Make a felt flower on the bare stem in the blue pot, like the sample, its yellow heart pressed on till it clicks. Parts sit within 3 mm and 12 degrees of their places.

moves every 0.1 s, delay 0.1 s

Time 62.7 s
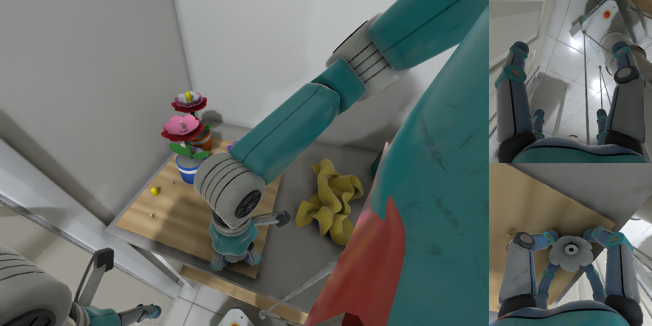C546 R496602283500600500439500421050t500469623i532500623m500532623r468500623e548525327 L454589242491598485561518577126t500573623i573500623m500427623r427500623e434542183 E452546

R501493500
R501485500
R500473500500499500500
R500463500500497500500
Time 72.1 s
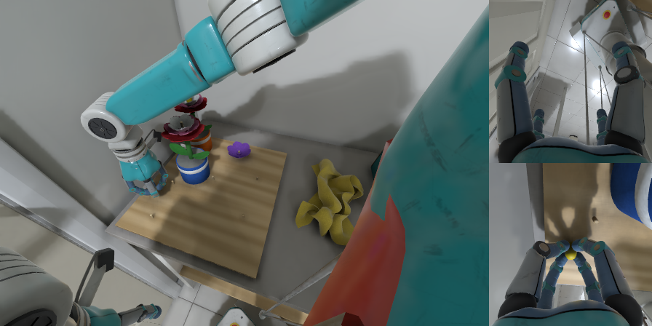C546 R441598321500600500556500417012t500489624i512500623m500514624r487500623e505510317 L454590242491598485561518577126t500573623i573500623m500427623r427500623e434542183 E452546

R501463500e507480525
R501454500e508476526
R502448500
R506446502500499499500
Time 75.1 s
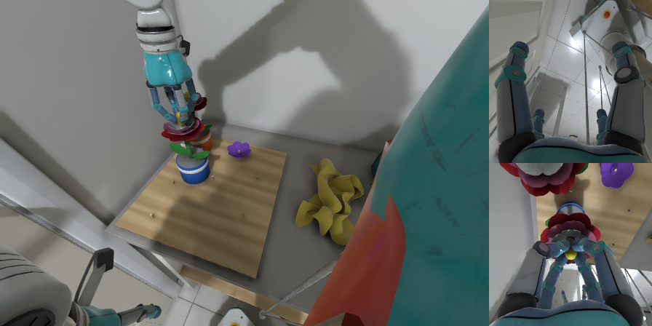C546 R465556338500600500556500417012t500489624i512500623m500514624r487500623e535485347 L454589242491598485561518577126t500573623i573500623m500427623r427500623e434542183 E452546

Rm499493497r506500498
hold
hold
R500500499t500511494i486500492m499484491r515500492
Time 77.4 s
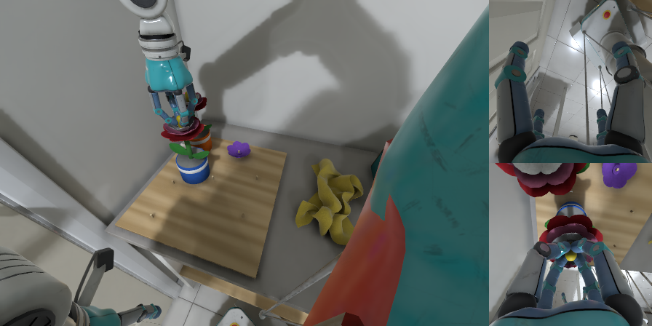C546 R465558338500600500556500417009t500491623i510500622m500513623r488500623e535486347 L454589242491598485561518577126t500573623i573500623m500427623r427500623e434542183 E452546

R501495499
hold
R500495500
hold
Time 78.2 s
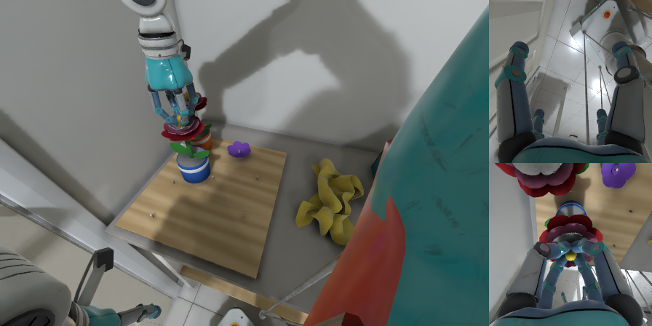C546 R465558338500600500556500417009t500491623i510500622m500513623r488500623e535486347 L454589242491598485561518577126t500573623i573500623m500427623r427500623e434542182 E452546

hold
hold
R501498499t500529475i463500463m500460461r540500461
R501499499t500524482i468500473m500466472r534500472
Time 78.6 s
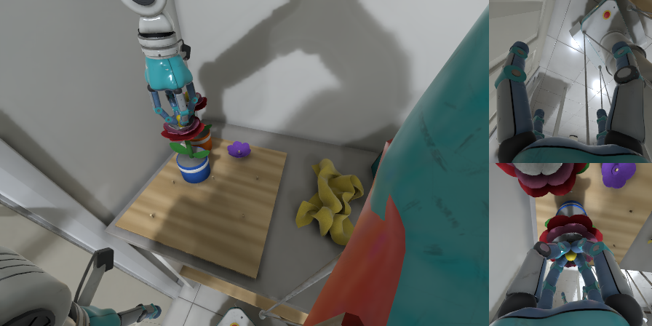C546 R465558338500600500556500417009t500491623i510500622m500513623r488500623e535486347 L454589242491598485561518577126t500573623i573500623m500427623r427500623e434542182 E452546

R501499499t500509495i487500493m500486493r514500493
Rt500499500i501500500m500501500r499500500
Rt500498500i502500500m500502500r498500500
Rt500497500i503500500m500503500r497500500
Rt500497499i503500499m500503499r496500499
Rt500494500i505500500m500504500r496500500
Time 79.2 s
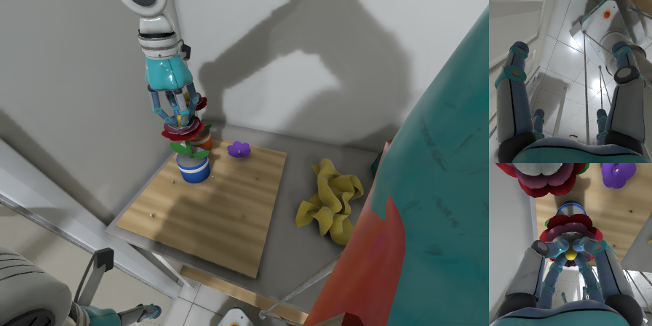C546 R465558338500600500556500417016t500487623i514500623m500516623r485500623e535486347 L454589242491598485561518577126t500573623i573500623m500427623r427500623e434542183 E452546

Rt500495500i504500500m500502500r498500500
Rt500497500
Ri501500500
hold
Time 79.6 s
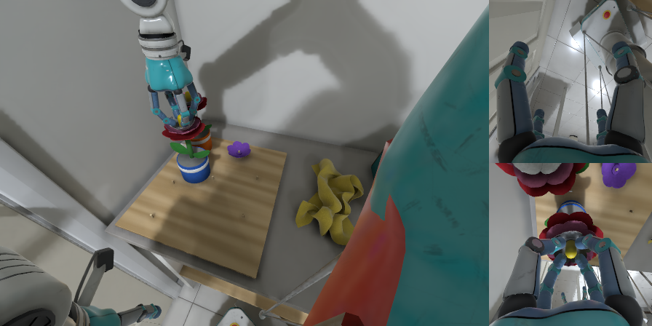C546 R465558338500600500556500417023t500482623i518500623m500518623r482500623e535486347 L454589242491598485561518577126t500573623i573500623m500427623r427500623e434542183 E452546

hold
R501493500t500491500i509500500m500509500r491500500
R501487499t500483500i517500500m500517500r482500500
R502482498t500484500i517500500m500517500r483500500
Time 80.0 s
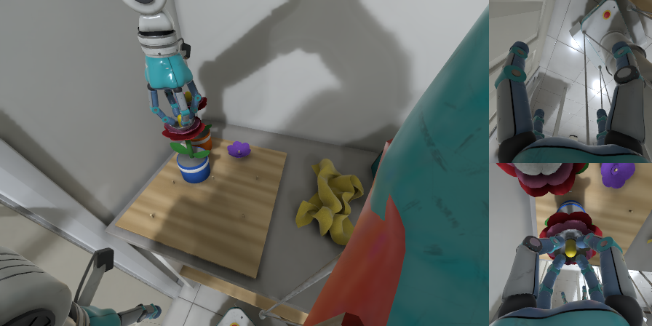C546 R465557338500600500556500417032t500477623i522500623m500522623r478500623e535486347 L454589242491598485561518577126t500573623i573500623m500427623r427500623e434542183 E452546

R505479495t500490500
R514477490
R522476484
R526477481r499500500
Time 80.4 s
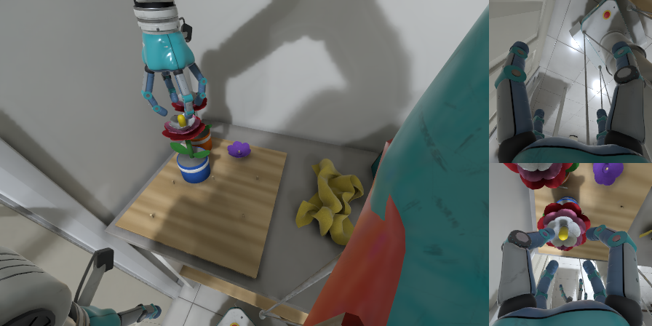C546 R471547334500600500556500417060t500463623i536500623m500537623r464500623e541480349 L454589242491598485561518577126t500573623i573500623m500427623r427500623e434542183 E452546

R525479481
R518485486
R511490491
R506495496
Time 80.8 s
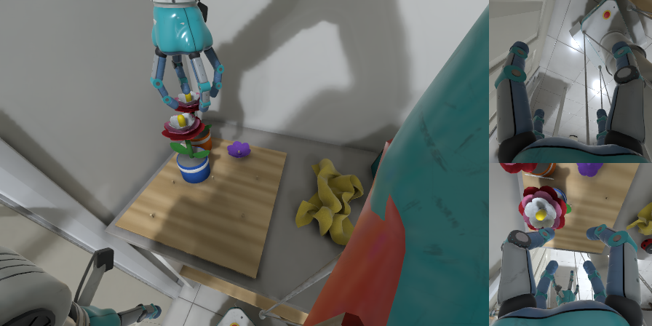C546 R478540328500600500556500417060t500463623i537500623m500537623r464500623e546477351 L454589242491598485561518577126t500573623i573500623m500427623r427500623e434542183 E452546

hold
hold
hold
hold
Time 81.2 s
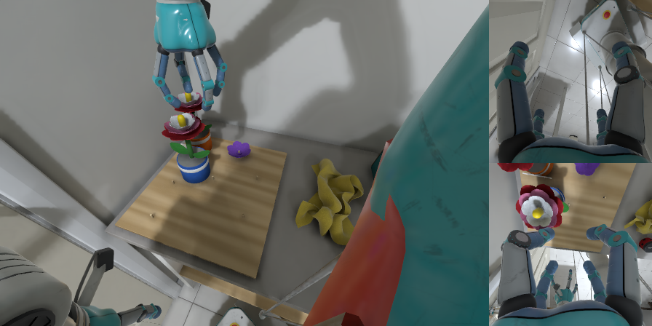C546 R479540327500600500556500417060t500463623i537500623m500537623r464500623e547476351 L454589242491598485561518577126t500573623i573500623m500427623r427500623e434542183 E452546

hold
hold
hold
hold
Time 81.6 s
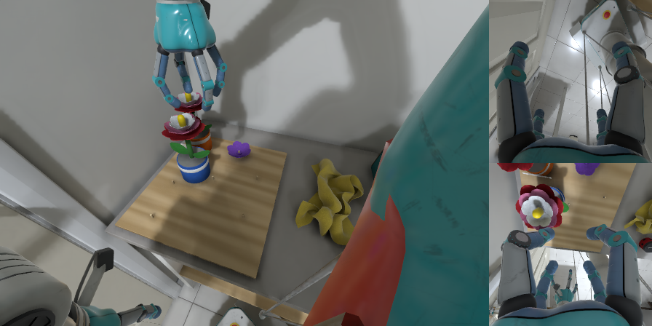C546 R479540327500600500556500417060t500463623i537500623m500537623r464500623e547476351 L454589242491598485561518577126t500573623i573500623m500427623r427500623e434542183 E452546

done
